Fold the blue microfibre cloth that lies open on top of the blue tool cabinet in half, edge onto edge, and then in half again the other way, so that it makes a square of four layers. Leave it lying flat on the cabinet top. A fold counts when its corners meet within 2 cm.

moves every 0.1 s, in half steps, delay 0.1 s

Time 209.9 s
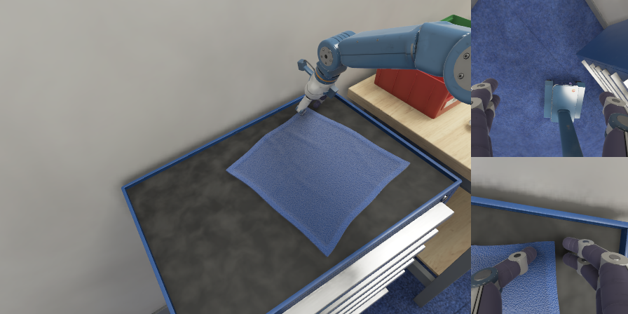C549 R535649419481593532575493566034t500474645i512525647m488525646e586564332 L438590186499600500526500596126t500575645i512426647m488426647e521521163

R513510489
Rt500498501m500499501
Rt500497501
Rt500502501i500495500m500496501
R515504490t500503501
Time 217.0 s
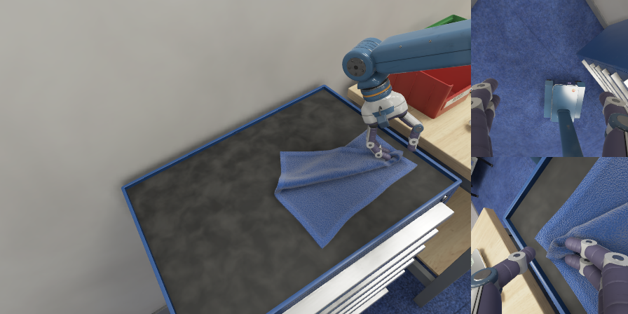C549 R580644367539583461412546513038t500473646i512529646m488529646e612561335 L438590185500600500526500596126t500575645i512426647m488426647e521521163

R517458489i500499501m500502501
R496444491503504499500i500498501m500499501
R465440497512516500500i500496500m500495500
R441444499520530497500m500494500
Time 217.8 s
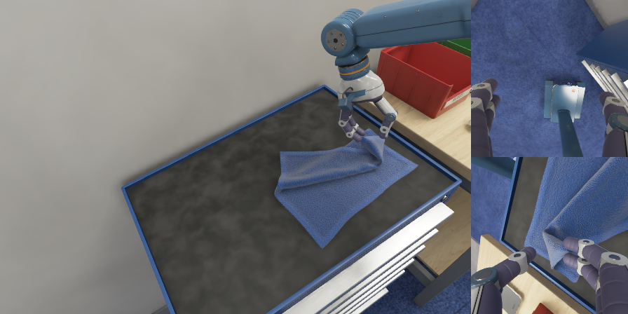C549 R559630370528591470426540554035t500474646i512526647m488526647e604550333 L437590186500600500526500596126t500575645i512426647m488426647e521521163

R435484503537574504500
R435488503533574507500
R434492505529576509500
R429496504527576513500
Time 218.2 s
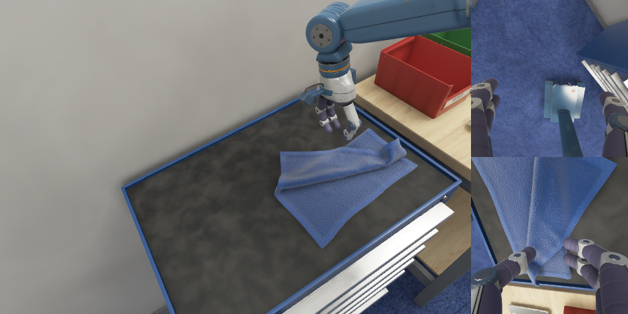C549 R542627372513598484464520591035t500474646i512526647m488525647e598544330 L438590186499600500526500596126t500575645i512426647m488426647e521521163

R425504507525576516500
R425512507521570516500
R430522507515556515500
R437532506509538512500
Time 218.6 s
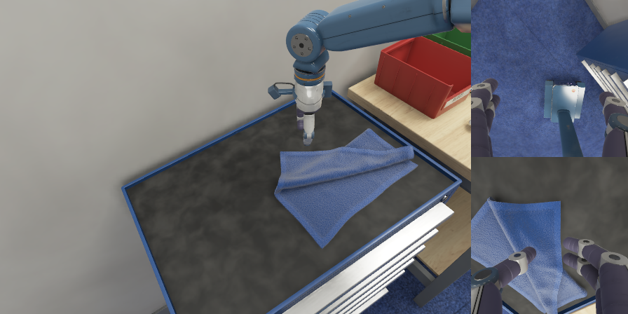C549 R524630374499600497513503599035t500474646i512526647m488525647e589541327 L438590186499600500526500596126t500575645i512426647m488426647e521521163

R461536504505520507500
R486534501
R504518500
hold
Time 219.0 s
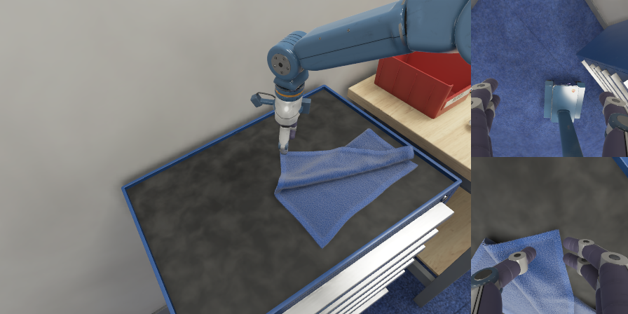C549 R514637375495600500525501597035t500474646i512526647m488525647e578545324 L437590186499600500526500596126t500575645i512426647m488426647e521521163

hold
hold
hold
hold
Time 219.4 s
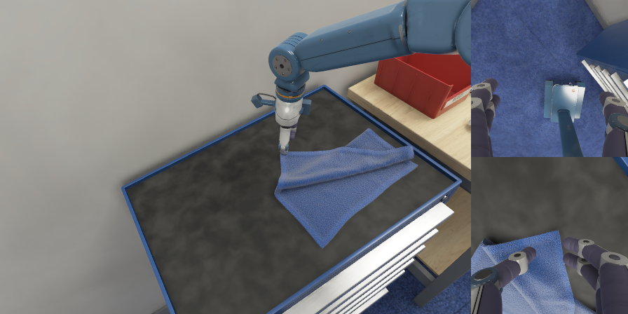C549 R514638375494600500525501597035t500474646i512526647m488525647e577546324 L438590185499600500526500596126t500575645i512426647m488426647e521521163

R514512503501488498500
R515528506501476498500
R515540506501474498500
R513542505501478498500
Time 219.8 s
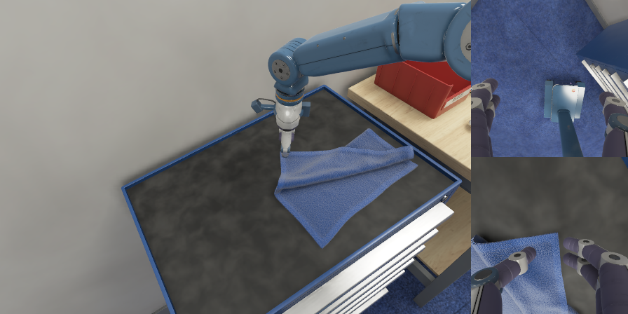C549 R514642377495600500514501599035t500474646i512526647m488525647e576548324 L438590186499600500526500596126t500575645i512426647m488426647e521521163

R512536502503486499500
R513526501
R515512497
R515502497
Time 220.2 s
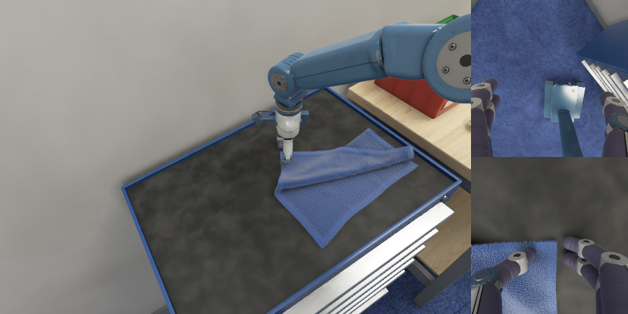C549 R514649378495600500505500600035t500474645i512526647m488525647e572553324 L438590185499600500526500596126t500575645i512426647m488426647e521521163

hold
hold
Rt500504501i500494500m500494500
hold
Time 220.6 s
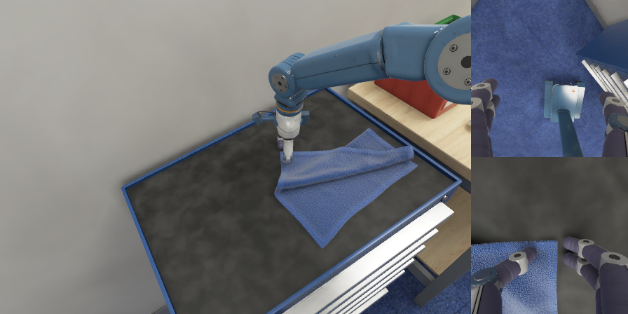C549 R514649378495600500505500600034t500474645i512525647m488525647e572554324 L438590185499600500526500596126t500575645i512426647m488426647e521521163

R514502499501502498500t500505500i500494500m500494500
R513502501t500506500i500494500m500494500
Rt500506500i500494500m500494500
Rt500505500i500494500m500494500
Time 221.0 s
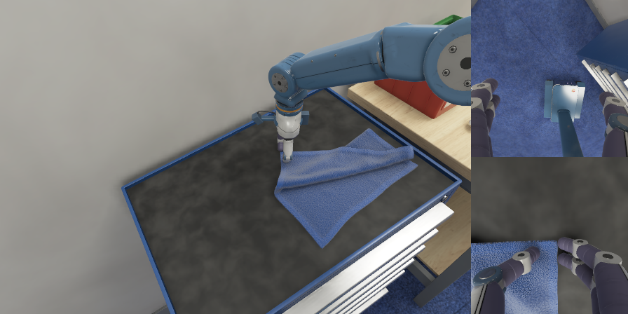C549 R514649377495600499504501600021t500480646i512518647m488517647e572554324 L438590185499600500526500596126t500575645i512426647m488426647e521521163

Rt500505500i500494500m500494500
Rt500505500i500494500m500494500
Rt500505500i500494499m500494499
Rt500505500i500494499m500494499
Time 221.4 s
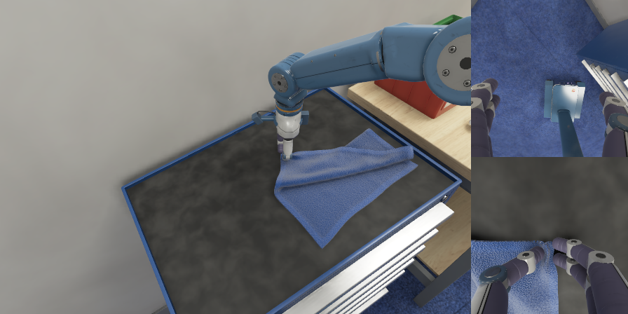C549 R514649377495600500504501600008t500486645i512511647m488511647e572554324 L438590185499600500526500596126t500575645i512426647m488426647e521521163

Rt500504500i500494499m500494499
Rt500502500i500495500m500495500
Rt500499500i500495500m500495500
Ri500494500m500494500
Rt500506498i500495498m500495498
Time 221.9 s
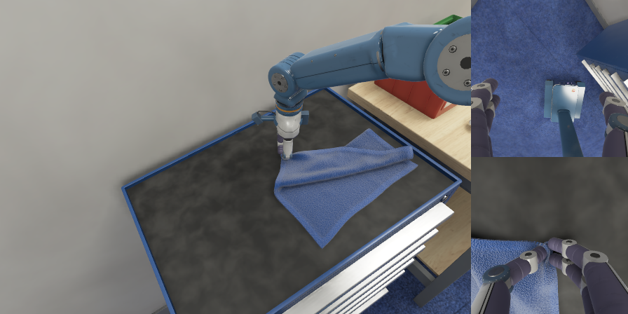C549 R514649378495600500504500600001t500487645i512506647m488505647e572554324 L438590185499600500526500596126t500575645i512426647m488426647e521521163

Rt500519491i500486492m500486492
Rt500531483i500477486m500477486
Rt500533479i500476485m500475484
hold
hold
hold
hold
hold
R514502499
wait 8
R514500499
R515484497
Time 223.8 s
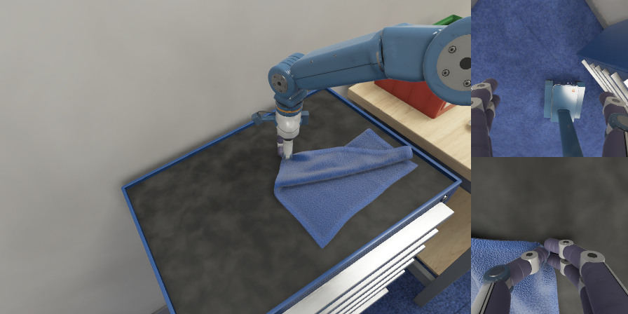C549 R514650378495600500504500600000t500490645i512502645m488503646e572554324 L438590185499600500526500596126t500575645i512426647m488426647e521521163

R516464493501500498500
R517440482501496498500t500531480
R520426468501492498500
R524422452501486498500
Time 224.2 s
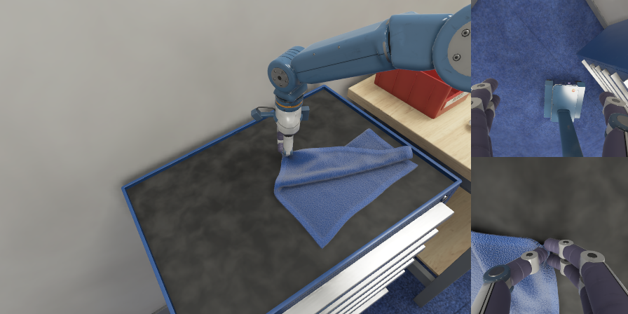C549 R514644376495600500502500600000t500490645i512502645m488503646e575549324 L437590186500600500526500596126t500575645i512426647m488426647e521521163

R528426438502480496500
R530436425502474496500
R531452419500470496500
R532468413498466495500
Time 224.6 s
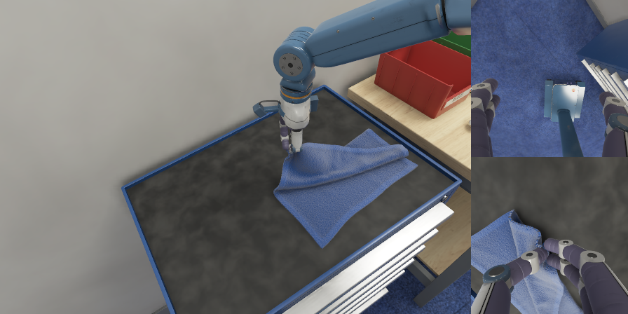C549 R516630366495600501490499599000t500490645i512502645m488503646e587536324 L438590185500600500526500596126t500575645i512426647m488426647e521521163

R532482405499464493500
R533500406498466495500
R532516408498466495500
R531532419498470495500
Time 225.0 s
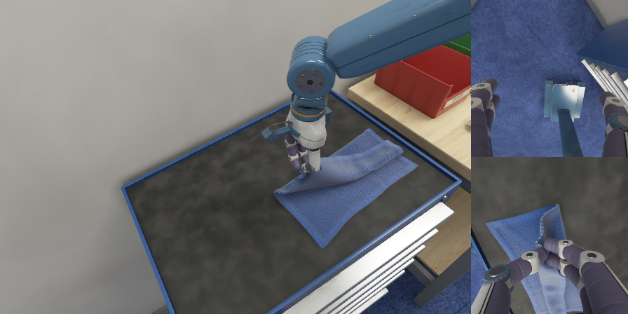C549 R520626345498600501462498593000t500490645i512501645m488503646e596530322 L438590185500600500526500596126t500575645i512426647m488426647e521521163

R527540435499476497500
R522540453498482499500
R520536468498488499500
R518520485
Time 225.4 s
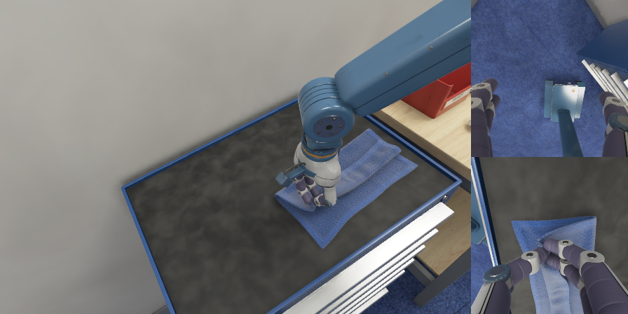C549 R523633331500600501445499584000t500490644i512501645m488503646e595529321 L438590185500600500526500596126t500575645i512426647m488426647e521521163

R516506495498498499500
hold
hold
hold
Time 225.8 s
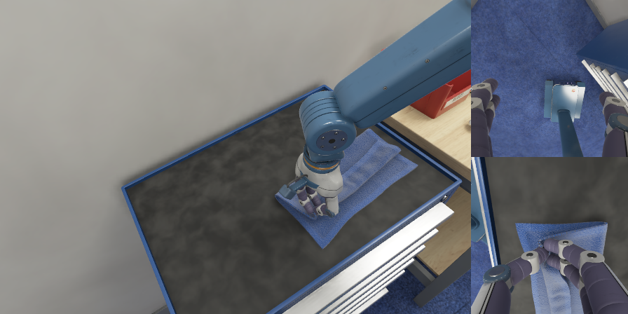C549 R523637329500600501443499582000t500490644i512501645m488503646e594529321 L438590186500600500526500596126t500575645i512426647m488426647e521521163

R517516489499498497500
R518534480499496497500
R520540481
R517534489498498499500
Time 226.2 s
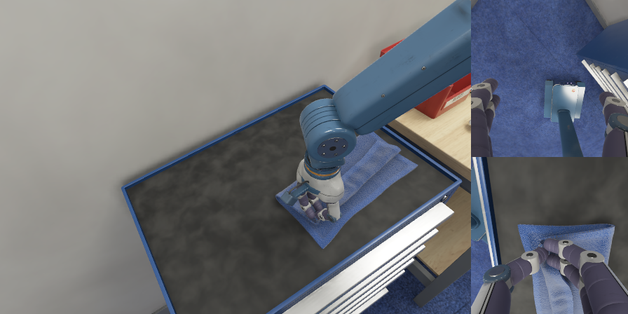C549 R524640326501600500441500581000t500490644i512501645m488503646e592530321 L438590186499600500526500596126t500575645i512426647m488426647e521521163

R516518495
hold
hold
hold
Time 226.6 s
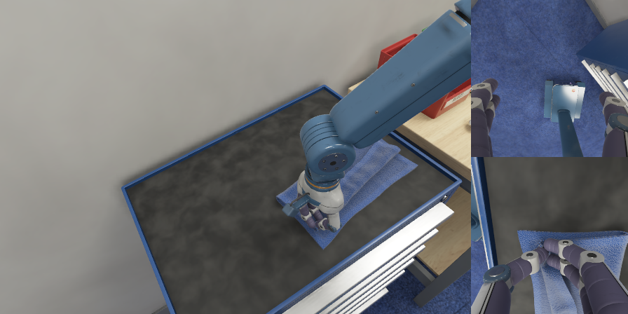C549 R524645325501600500440501580000t500490644i512501645m488503646e589531321 L438590186500600500526500596126t500575645i512426647m488426647e521521163

hold
R513498501
Rt500527483i500481488m500479487
Rt500512493i500497496m500495495
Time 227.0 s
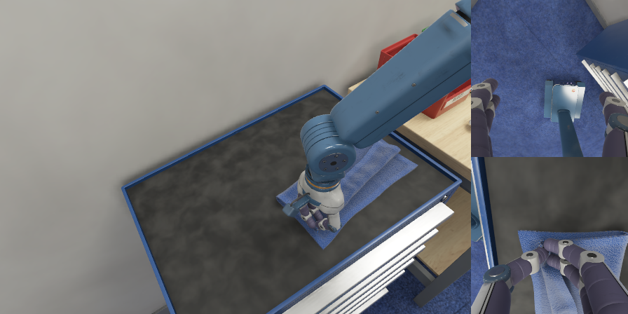C549 R524645325501600500440501580000t500490644i512501645m488503646e589531321 L438590186500600500526500596126t500575645i512426647m488426647e521521163

R516496500t500493500i500515501m500513500
R517496498t500486502i500521502m500519501
R518496496t500483502i500521501m500520501
R518496496t500490501i500511501m500511501
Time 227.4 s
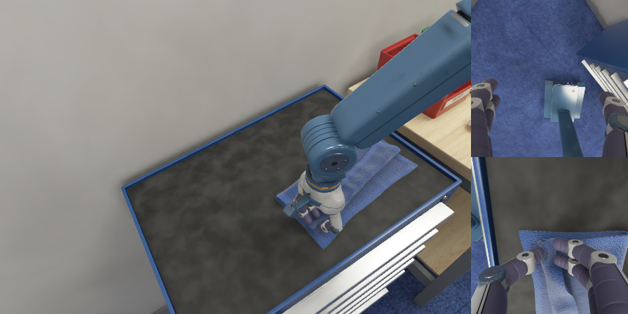C549 R525645324501600500440501580018t500482645i512516646m488516646e589531321 L438590186500600500526500596126t500575645i512426647m488426647e521521163

R519496494t500497500m500504500
R520496493
R522494494i500499500
R523492492
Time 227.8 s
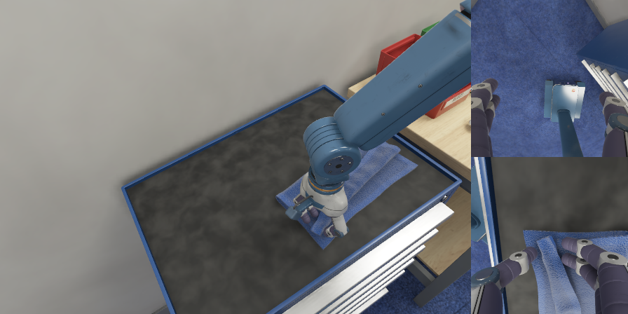C549 R526645323501600500440501580031t500475645i512524647m488523646e590531321 L438590186500600500526500596126t500575645i512426647m488426647e521521163

R523488492
R523482492
R522472498
R523460508
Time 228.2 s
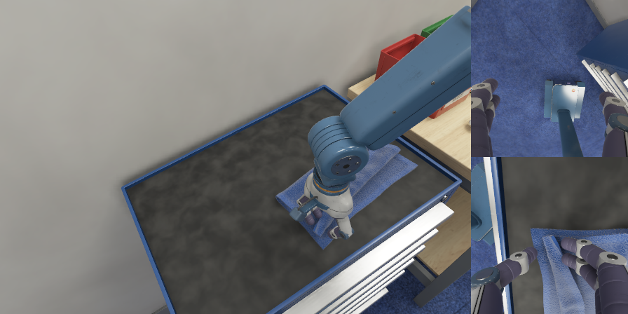C549 R527643321500600500440501580031t500476645i512523647m488523646e593531322 L438590186500600500526500596126t500575645i512426647m488426647e521521163

R528452529
R537452553496500498500
R547460576496500495500
R555470594496500495500
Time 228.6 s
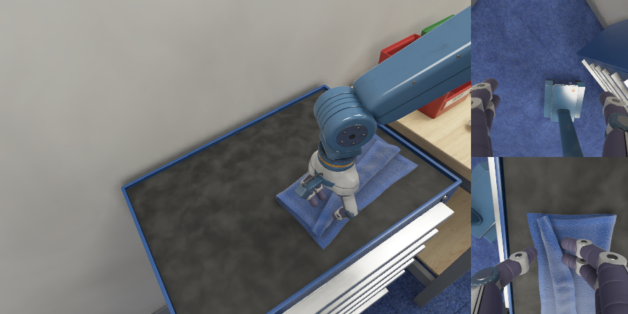C549 R530634329500600499440501580031t500476645i512523647m488523646e605534326 L438591185500600500526500596126t500575645i512426647m488426647e521521163

R558480603496498495500
R559488601497498494500
R557494591497500494500
R553498577
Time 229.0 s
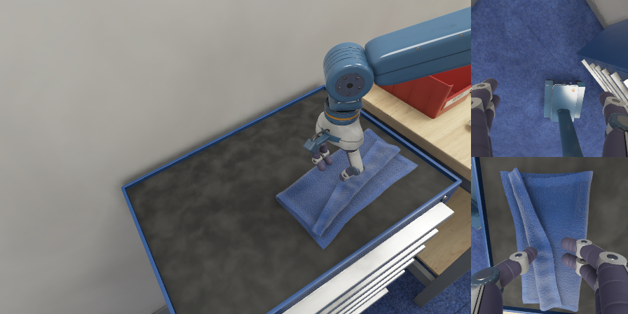C549 R538631350503600495439506579031t500476645i512523647m488523646e616550332 L438590186500600500526500596126t500575645i512426647m488426647e521521163

R545502559499500497500
R540506543
R534506526
hold
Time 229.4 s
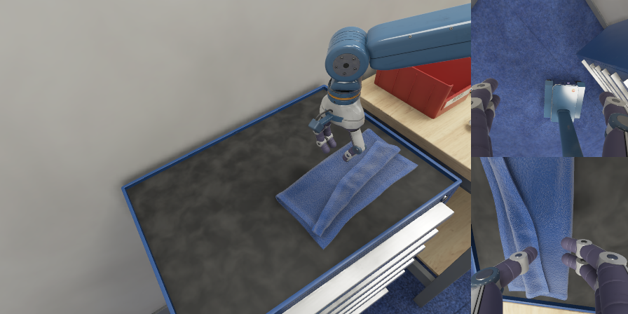C549 R542632361504600494439507579031t500476645i512523647m488523646e617553333 L438590186500600500526500596126t500575645i512426647m488426647e521521163

R524496497
hold
hold
hold
hold
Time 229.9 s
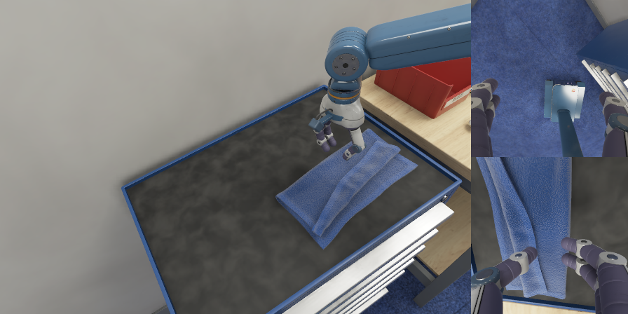C549 R542633362504600495439507579031t500476645i512523647m488523646e617553334 L438590185500600500526500596126t500575645i512426647m488426647e521521163

R524494493
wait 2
R525494496 L514506496
hold
R526494494t500494500i500506500m500506500
R538494493506504494500t500482500i500518500m500518500
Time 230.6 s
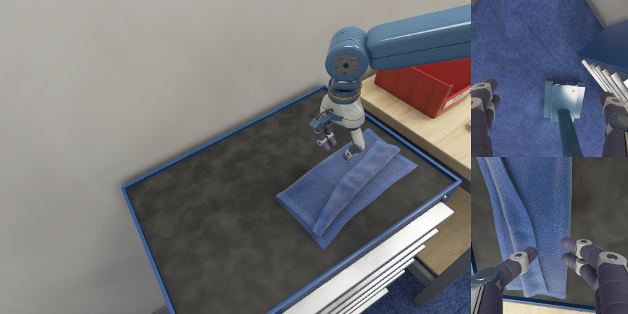C549 R542633362504600495439507579031t500476645i512523647m488523646e617554334 L438590186500600500526500596126t500575645i512426647m488426647e521521163

R549494495511508488500t500478500i500522500m500522500
R555494496514510483500
R555496496514510483500
R551496494515510481500
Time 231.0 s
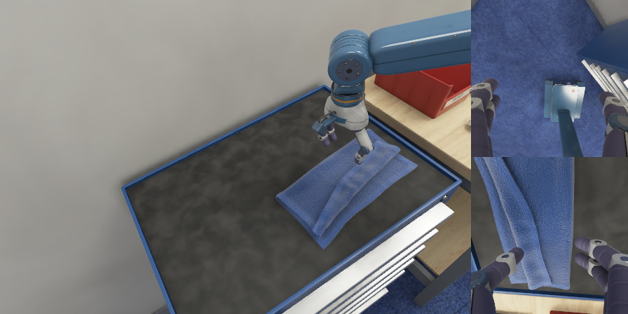C549 R546633363511599501443505582071t500455646i512543647m488543647e619557334 L438590186500600500526500596126t500575645i512426647m488426647e521521163

R550496493514508483500i500502500
R549496495516508484500
R548498497518510485500
R549498497518510485500
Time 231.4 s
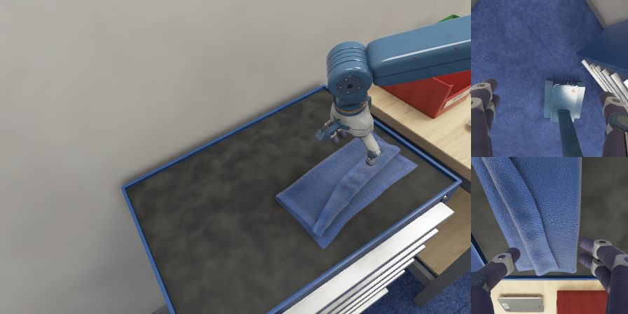C549 R551634363523597512449502586077t500453646i512546647m488546646e618556334 L438590186500600500526500596126t500575645i512426647m488426647e521521163

R549498497516510484500
R547500498516508484500
R547502498518508485500
R548504499518508485500
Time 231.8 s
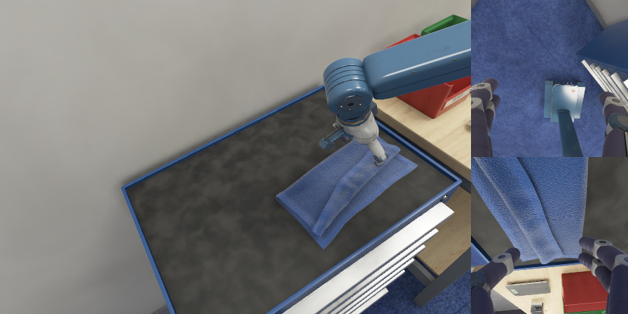C549 R557634363535591522454496589077t500453646i512546647m488546646e616553334 L438590186499600500526500596126t500575645i512426647m488426647e521521163

R550506500518508485500
R550514500513506489500
R548520499508504493500
R543526501
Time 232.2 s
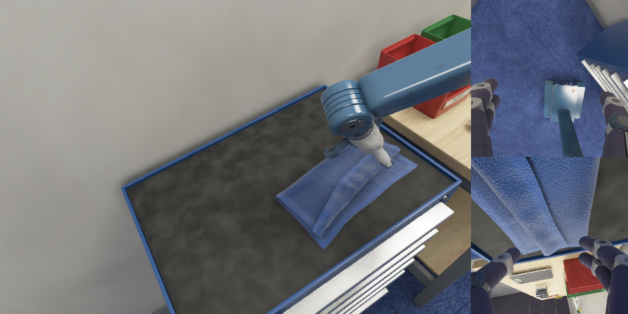C549 R562637363544584532458488590077t500453646i512546647m488546646e614553334 L438590186500600500526500596126t500575645i512426647m488426647e521521163

R536528501
R530530503
R524526502
R521520500
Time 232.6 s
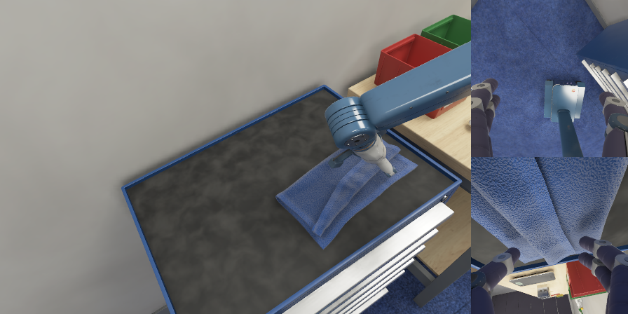C549 R565645363546583532459487590077t500453646i512546647m488546646e613556334 L438590186499600500526500596126t500575645i512426647m488426647e521521163

R520512497
R521502500
R521500500499502502500
hold
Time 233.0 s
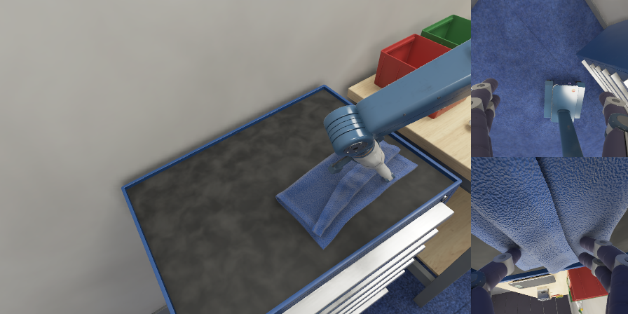C549 R565648363546583533458488590076t500454645i512547647m488546646e610554334 L438590185499600500526500596126t500575645i512426647m488426647e521521163

Rt500497500
Rt500492500i500504499m500505500
R519500503t500489500i500507499m500507500
R518500505t500487500i500508499
